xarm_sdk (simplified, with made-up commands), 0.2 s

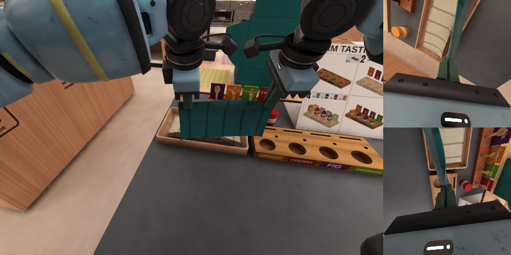R 515 -293 191, 28 -8 -96, 93 -20 29, 3. L 561 -93 190, 27 -8 -96, -94 19 -28, 3. Base. Head -14 42. Camera 233 -20 409, 72 -18 -67, -24 -97 0
right.set_servo_cartesian([515.2, -292.8, 191.2, 162.9, 1.2, 77.6])
right.set_gripper_position(19)
left.set_servo_cartesian([561.0, -93.4, 189.8, -163.7, -1.5, -102.1])
left.set_gripper_position(19)
base.move(0.0, 0.0, 0.0)
head.move(-14.1, 42.0)

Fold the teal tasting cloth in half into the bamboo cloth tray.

right.set_servo_cartesian([541.6, -291.9, 190.8, 157.6, 1.2, 75.2])
right.set_gripper_position(0)
left.set_servo_cartesian([595.7, -95.7, 188.4, -158.4, -1.5, -104.7])
left.set_gripper_position(0)
base.move(0.0, 0.1, 0.0)
head.move(-14.0, 42.0)
